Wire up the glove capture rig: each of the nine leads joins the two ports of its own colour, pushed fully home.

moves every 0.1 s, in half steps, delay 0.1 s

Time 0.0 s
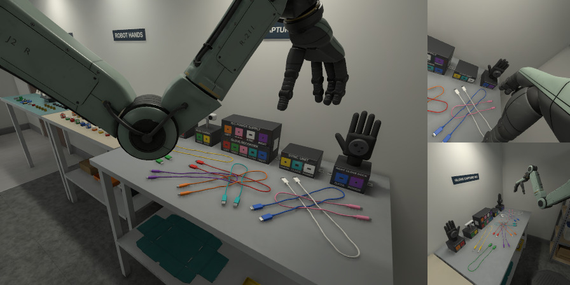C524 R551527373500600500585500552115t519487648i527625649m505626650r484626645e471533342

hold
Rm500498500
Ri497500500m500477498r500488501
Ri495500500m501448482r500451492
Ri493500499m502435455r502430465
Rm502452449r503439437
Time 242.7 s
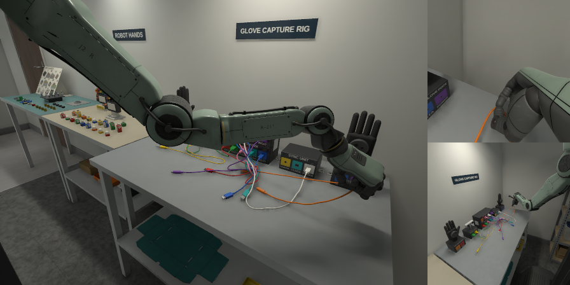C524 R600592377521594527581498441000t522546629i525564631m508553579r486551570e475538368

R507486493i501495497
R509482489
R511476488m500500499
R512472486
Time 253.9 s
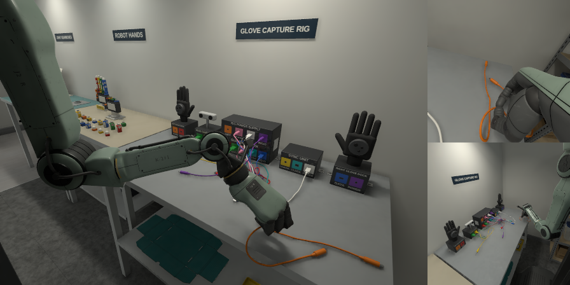C524 R538607360528594520563498422000t522546629i525563632m508554578r486551570e415563362

R483530505
R490520504
R494514503
R496506501
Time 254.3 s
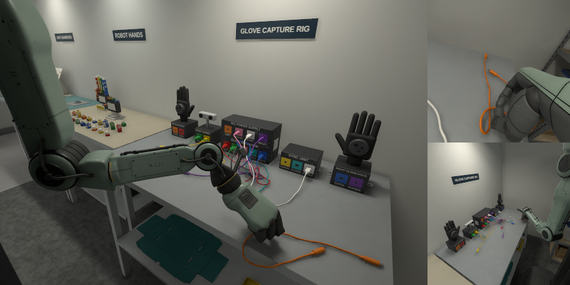C524 R535613361528594520563498422000t522546629i525563632m508554578r486551570e411563362

hold
hold
hold
hold
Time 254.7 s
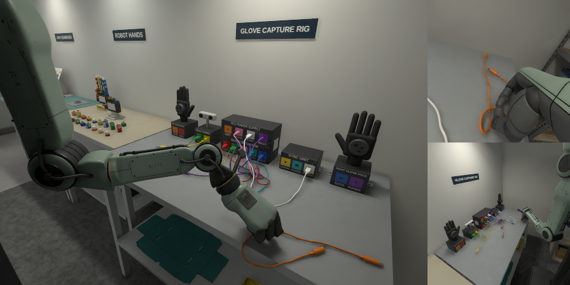C524 R534614361528594520563498422000t522546629i525563632m508554578r486551570e411563362

R493498507499500501500
R481496515497500505500
R466496525492500510500
R453494534489500512500t501505497i501496497
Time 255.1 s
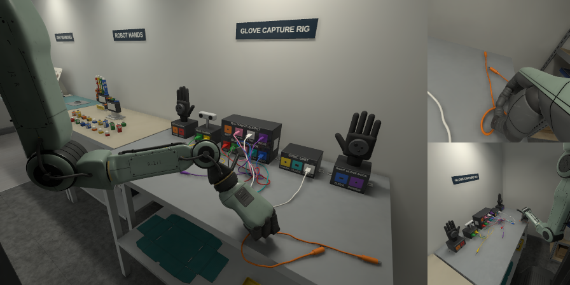C524 R532613363525595519563498422000t522546629i525563631m508554578r486551570e410563362

R440492543489500515500
R432494550488500516500t501506497i501495497m500500499r500500499
R432496550486498518500i501494497r500501499
R434496552488496519500t501507496i501493496m500500498r500501498
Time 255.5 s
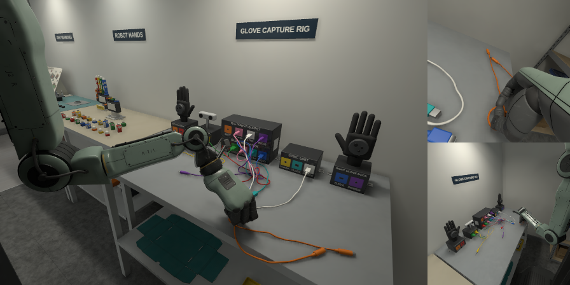C524 R518612373515598509563497422000t522547629i525563631m508554578r486551569e405563361

R435500550488496519500t501508496
R438504548488494516500i502492496
R442508544489494515500
R447510540491494514500
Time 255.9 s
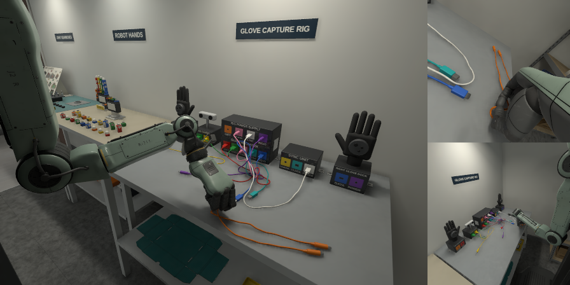C524 R503612383504600499566497425000t522547629i526563632m508554576r486552568e404563359

R459512532494494511500i501491495
R469512522495494510500m500501499
R479508516i500492495
R488506511500498503500t500505497i499495496
